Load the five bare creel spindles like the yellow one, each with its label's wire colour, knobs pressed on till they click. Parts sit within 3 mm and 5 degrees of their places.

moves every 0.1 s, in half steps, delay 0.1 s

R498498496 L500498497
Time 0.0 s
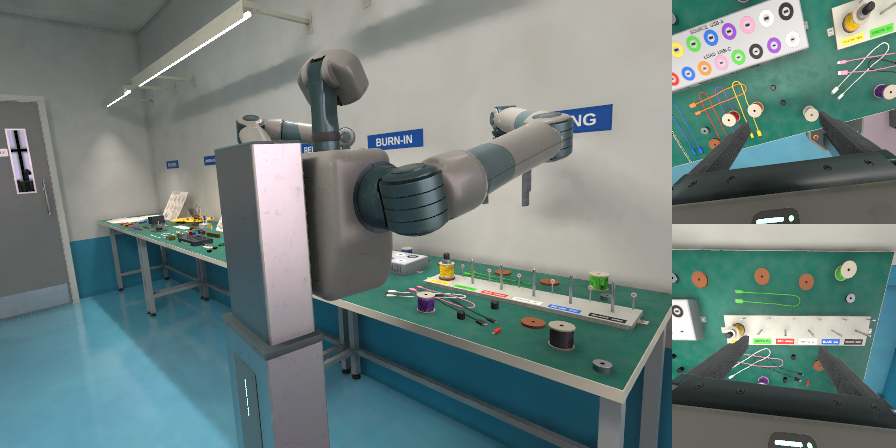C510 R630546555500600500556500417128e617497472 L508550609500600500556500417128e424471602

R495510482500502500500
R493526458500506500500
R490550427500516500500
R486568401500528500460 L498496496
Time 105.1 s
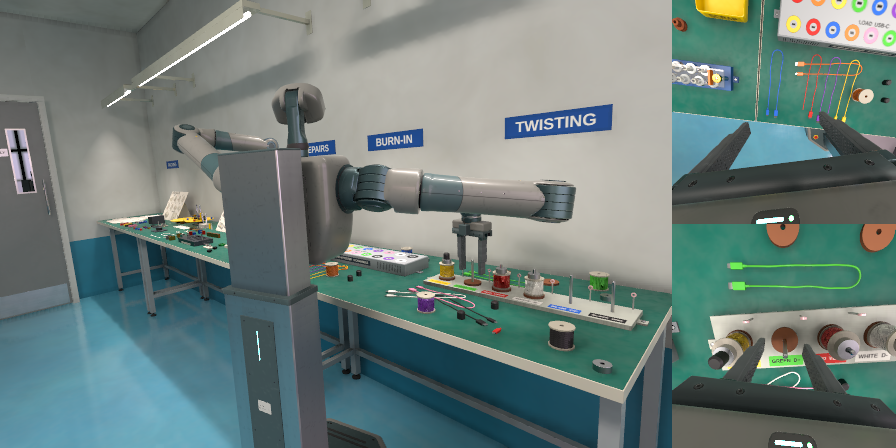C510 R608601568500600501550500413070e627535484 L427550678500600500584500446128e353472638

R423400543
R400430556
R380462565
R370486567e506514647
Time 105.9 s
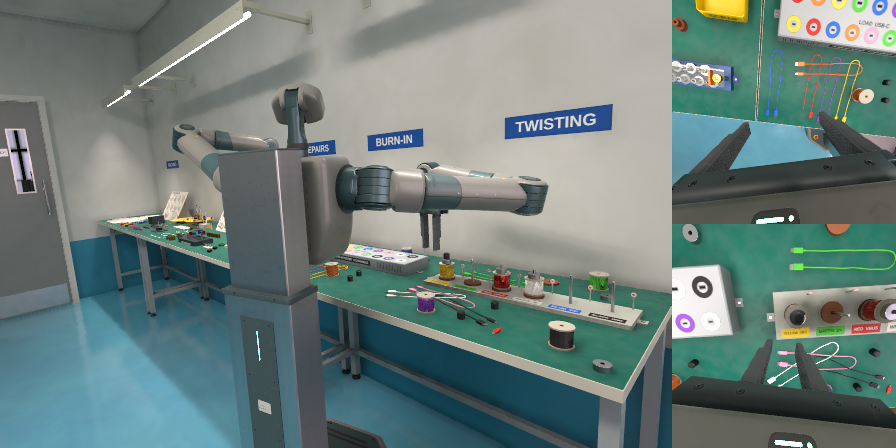C510 R575585585501600500550499413042e629535519 L427550678500600500584500446128e353472638

R358512556e457500664
R357510554e447488663
R357510549e437484659
R358510547e429486653
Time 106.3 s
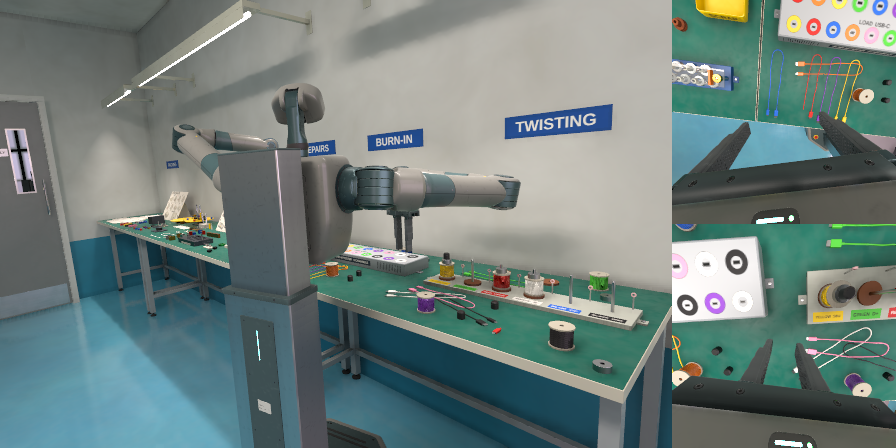C510 R553587595501600500550499413042e623534546 L427550678500600500584500446128e353472638

R357512543e412502651
R355512542e404512644
R355518539501500501500
R358528536
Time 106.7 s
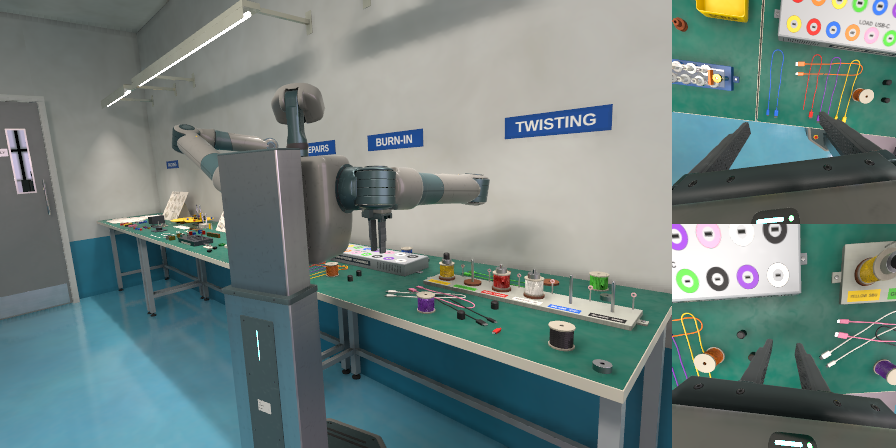C510 R530589603501600499550499413042e610533571 L427550678500600500584500446128e353471638

R369548530
R387570523
R417580515
R448576508
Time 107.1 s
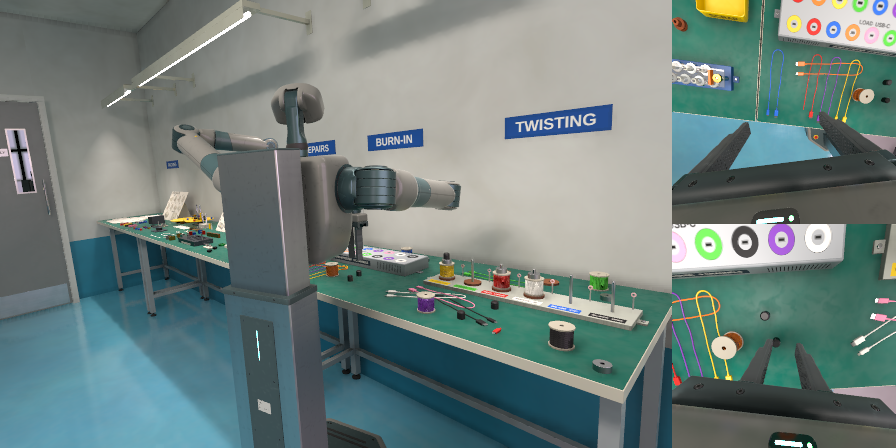C510 R510598608501600499550499413042e593538589 L427550678500600500584500446128e353471638

R475556503
R490532499
R497514497
hold
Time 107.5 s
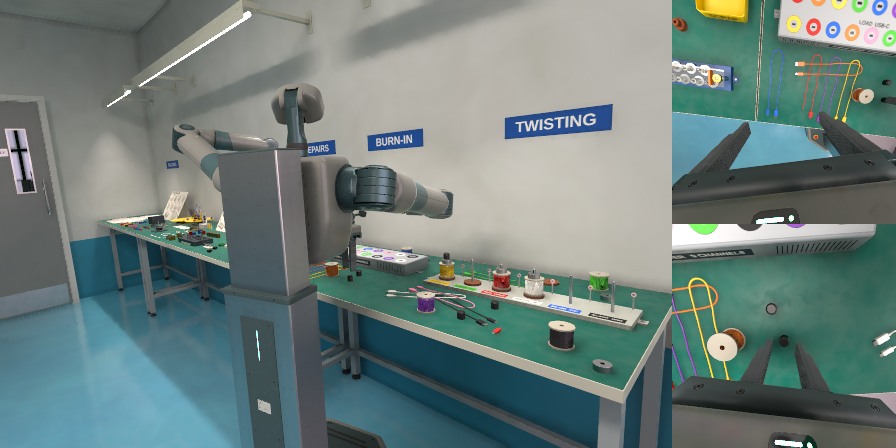C510 R505606609500600500550500413042e587546592 L427550678500600500584500446128e353471638

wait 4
R501498499
R503498497
hold
hold
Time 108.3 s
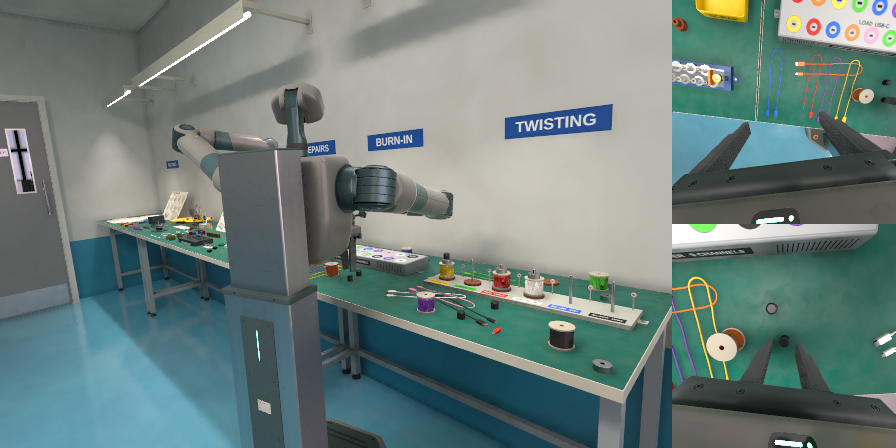C510 R505607609500600500550500413042e587547592 L427550678500600500584500446128e353471638

R501498499
hold
hold
R500524497
R501548496
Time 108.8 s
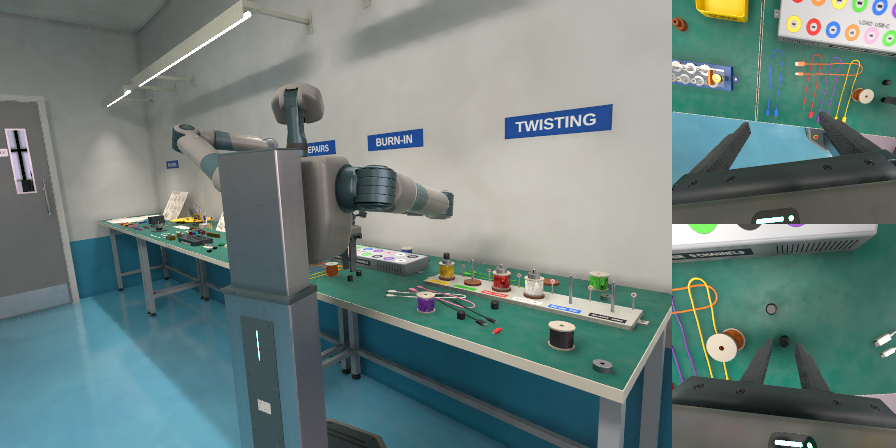C510 R505607609500600500550500413042e587547592 L427550678500600500584500446128e353471638

R501554496
R501542496
R501524499
hold
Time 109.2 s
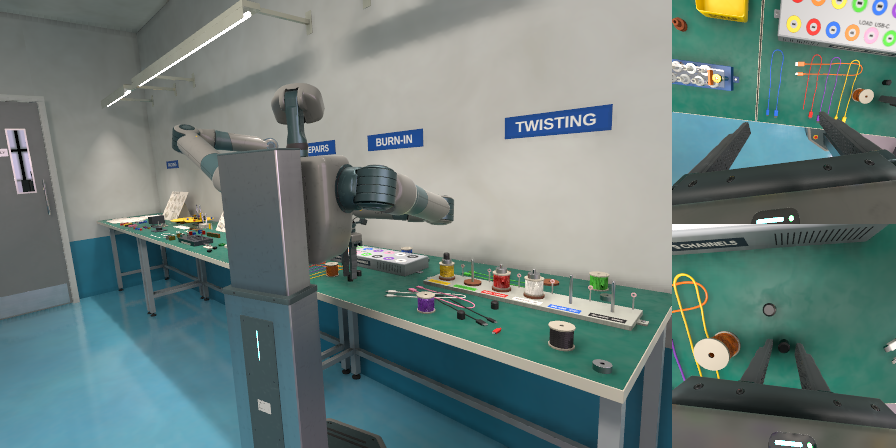C510 R505614609500600500550500413042e587551590 L427550678500600500584500446128e353471638

hold
R500500497
R500500497500500500460
R500500497500500500460
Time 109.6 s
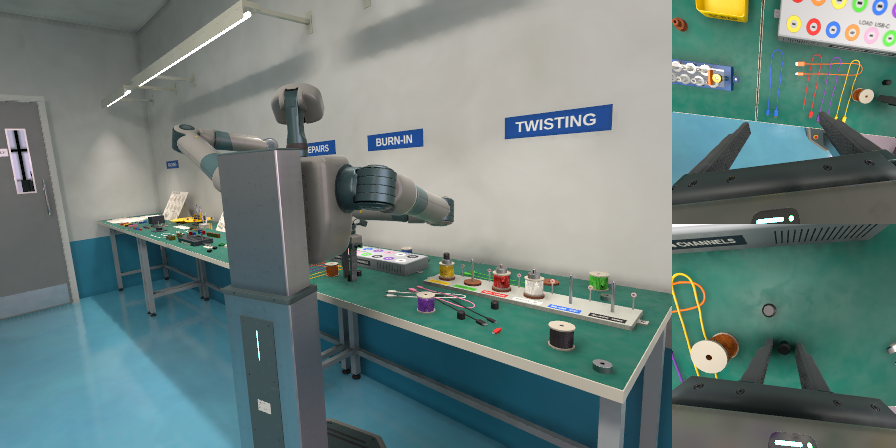C510 R505615609500600500550500413042e587552590 L427550678500600500584500446128e353471638

R500500497500500500462
hold
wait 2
R500470497
R501438496
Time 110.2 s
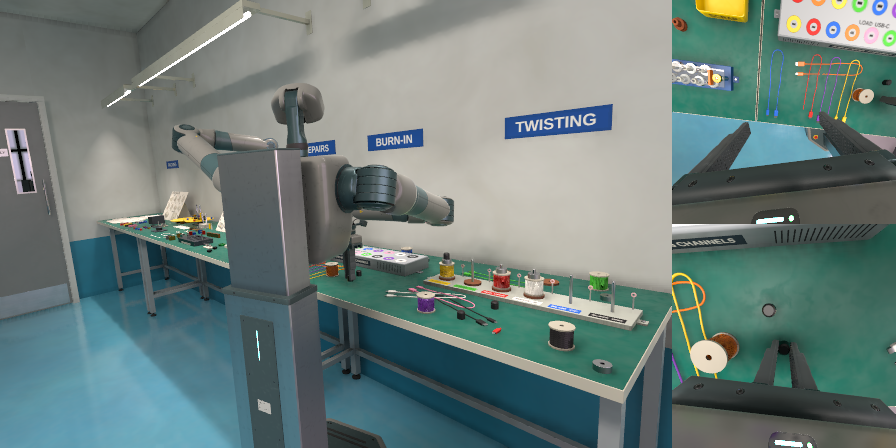C510 R505615609500600500550500413021e587552590 L427550678500600500584500446128e353471638

R506398497
R515376493
R541372483
R571386471
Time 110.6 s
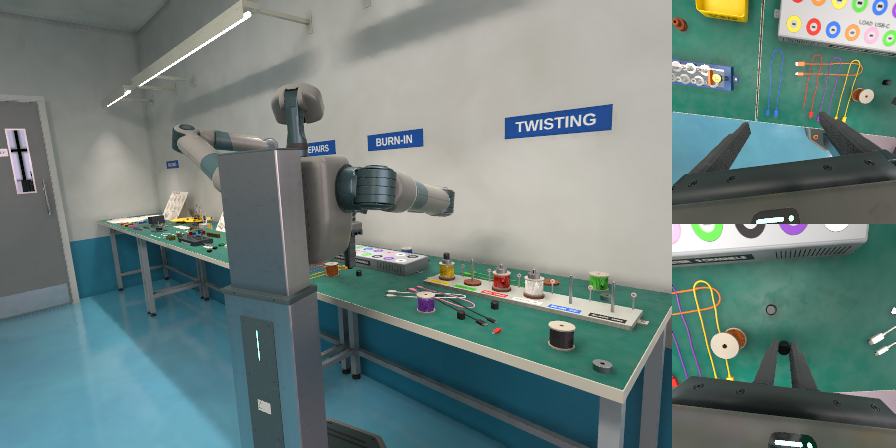C510 R506600608500600500550500413021e588544592 L427550678500600500584500446128e353471638

R604414461
R625442453
R636468447
R640484443
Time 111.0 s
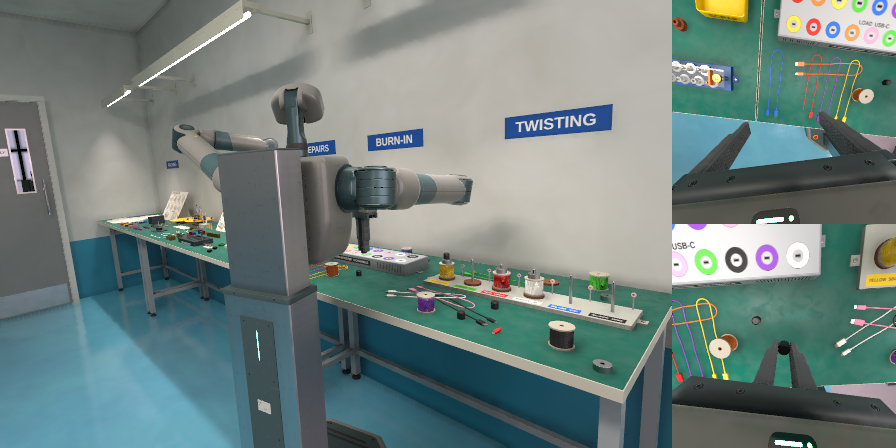C510 R522587603500600500550500413021e601533583 L427550678500600500584500446128e353471638

R640494440e604492348
R640496437e592490339
R638498436
R640498434
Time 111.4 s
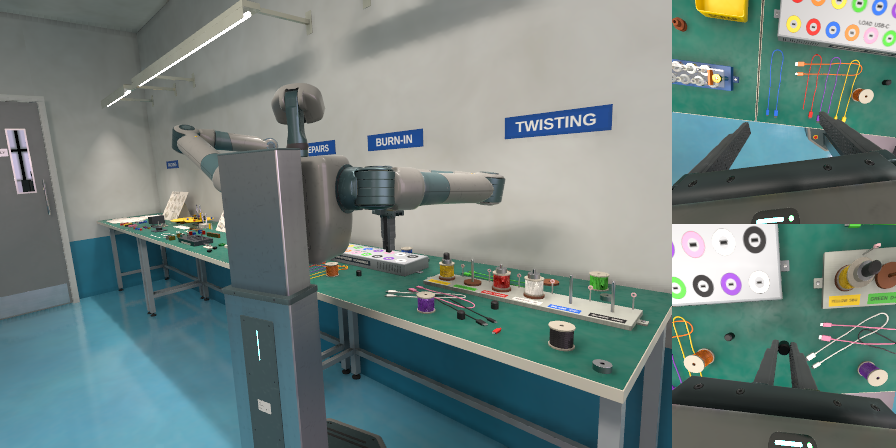C510 R544586594500600500550500413021e618532559 L427550678500600500584500446128e352472638

R640498432
R638498430
R637498429
R635498427
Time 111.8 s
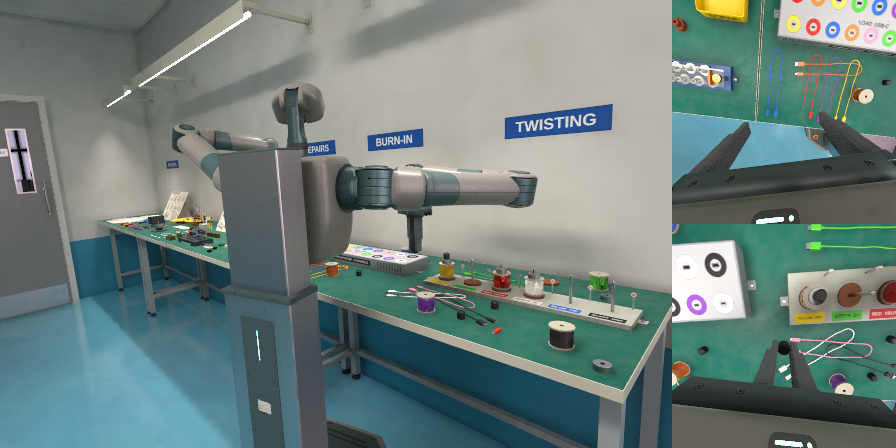C510 R566586584499600500550500413021e628531531 L427550678500600500584500446128e352472638

R635498425
R635498425e496480333
R632498422
R631498420
